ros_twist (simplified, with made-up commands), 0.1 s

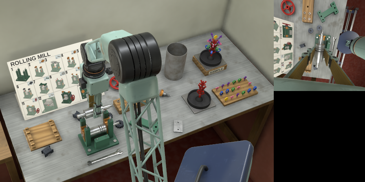R -19 -604 213, 2 -2 -100, 4 100 -2, 40. Base. Camera 411 469 1611, -34 -58 -74, -88 47 4

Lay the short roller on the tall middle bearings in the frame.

twist: {linear: {x: -0.019, y: 0.016, z: -0.175}, angular: {x: 0.00, y: 0.00, z: 0.00}}
gripper: {position: 0.031}
cmd_vel: {linear: {x: 0.000, y: 0.000}, angular: {z: 0.00}}
